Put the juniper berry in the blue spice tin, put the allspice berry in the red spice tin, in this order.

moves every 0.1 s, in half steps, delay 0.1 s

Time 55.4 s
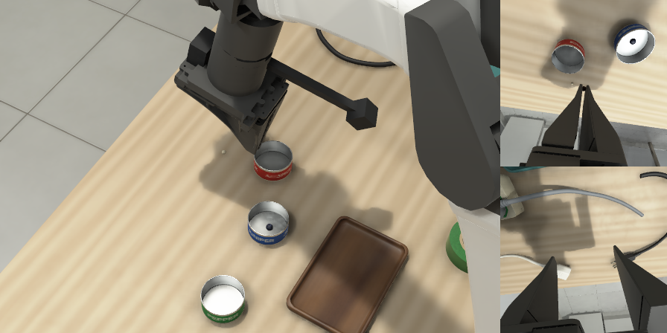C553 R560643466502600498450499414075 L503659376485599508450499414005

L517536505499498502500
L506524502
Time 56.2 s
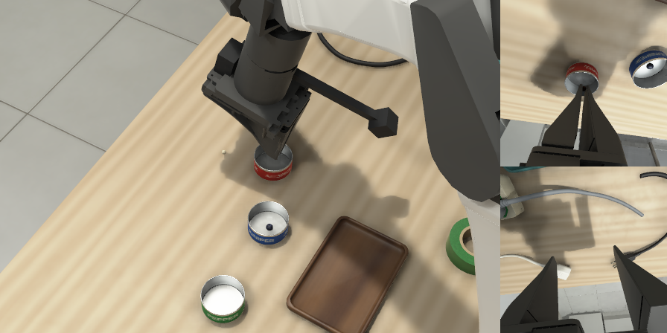C553 R560643466502600498450499414075 L508665379484598508450499413005

L502538501
L501534498
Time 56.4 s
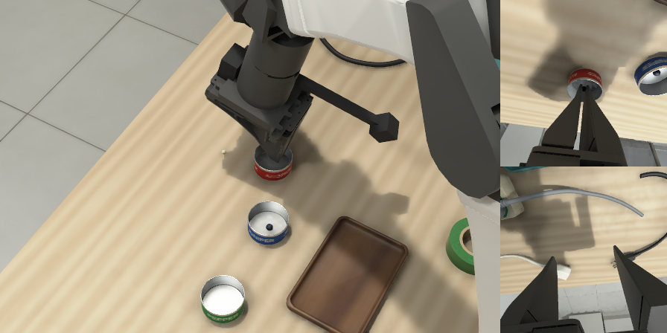C553 R560643466502600498450499414075 L509669379484598508450499414005

L501528498498498499512
L501522498
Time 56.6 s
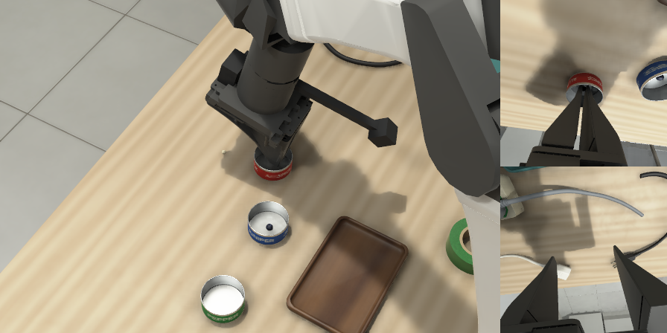C553 R560643466502600498450499414075 L508670379484598508450499413006

hold
hold
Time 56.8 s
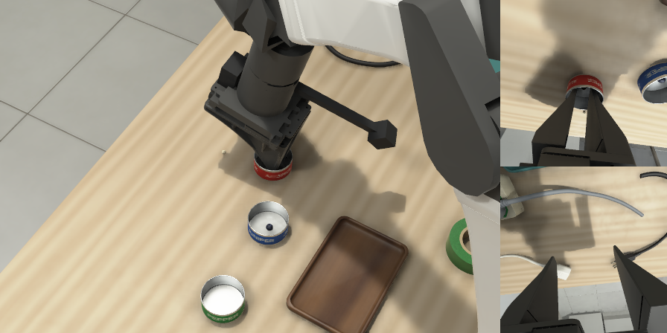C553 R560643466502600498450499414075 L509670379484598509450499413017

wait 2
L499486502501500502500
L498454506503500503500
L498422506
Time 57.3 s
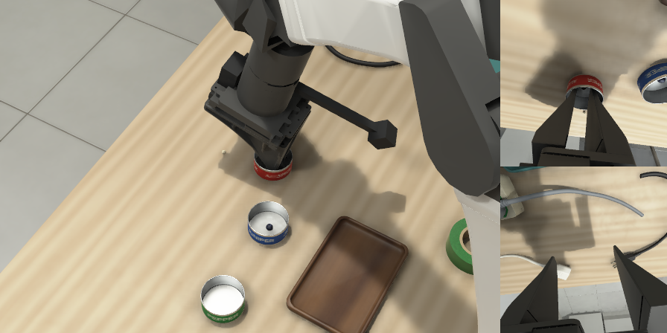C553 R560643466502600498450499414075 L509670379484598508450499414017

L494396507505498505540
L495380505507498506540
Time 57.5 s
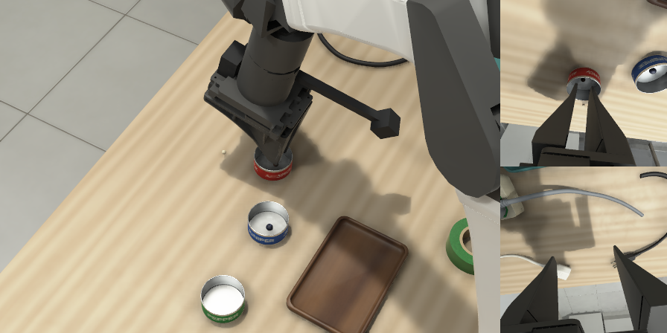C553 R560643466502600498450499414075 L509664379485599507450499413017

L498382501505500505540
L500410500501500502534
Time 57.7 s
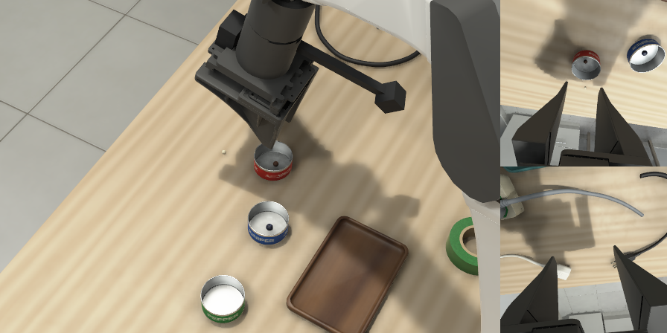C553 R560643466502600498450499414075 L508651380484598509450500413058

L501440498498500499500
L502466499
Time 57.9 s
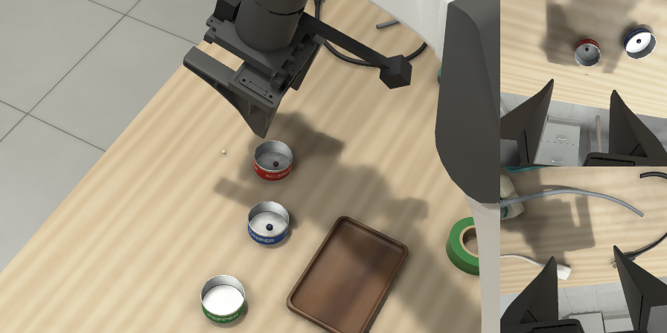C553 R560643466502600498450499414075 L508645379484598509450500413075

hold
hold
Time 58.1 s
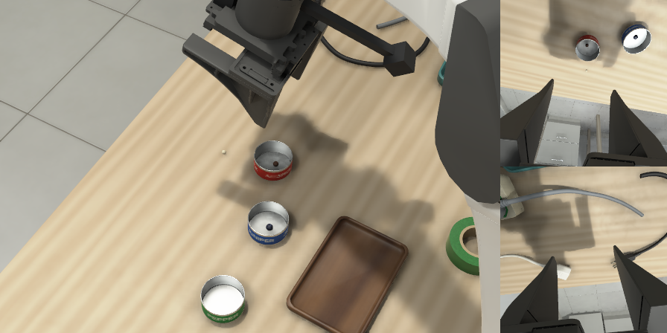C553 R560643466502600498450499414075 L508643379484598509450500413075

hold
hold
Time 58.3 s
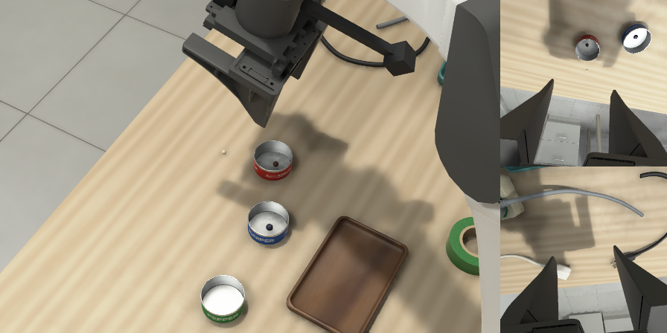C553 R560643466502600498450499414075 L508643379484598509450500413075

hold
hold
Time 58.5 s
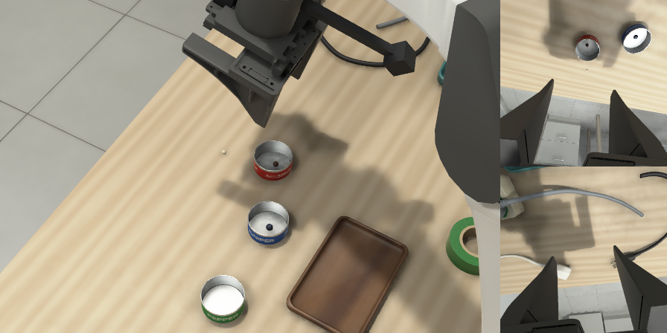C553 R560643466502600498450499414075 L508643379483598509450500413075

hold
hold
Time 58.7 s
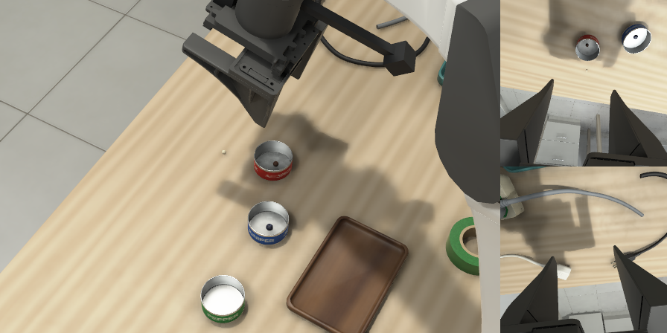C553 R560643466502600498450499414075 L508643379483598509450500413075

hold
hold
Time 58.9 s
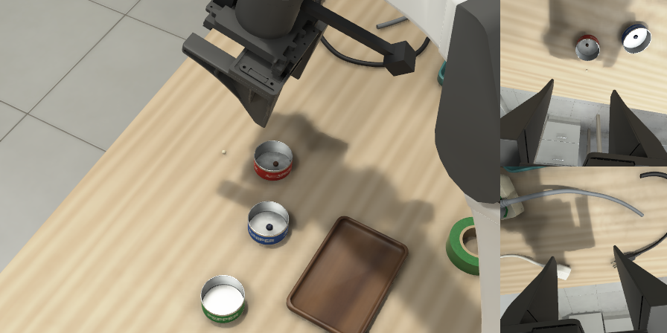C553 R560643466502600498450499414075 L508643379483598509450500413075

done
